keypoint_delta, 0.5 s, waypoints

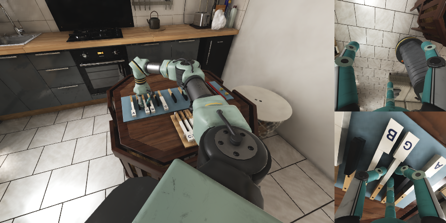R -143 522 632, 0 100 0, -95 0 -30, 21, tips 0 -18 147, 17 10 146, -16 9 147. L -490 215 81, 0 100 0, 56 0 83, 142, tips 0 82 147, 71 -41 147, -71 -41 147. Base. Head -56 43. Camera 1296, 0 68 73, 100 0 0

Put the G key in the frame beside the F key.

R499500500495500499507500502t500501499i492496500m501499499 L500500500 B500500500
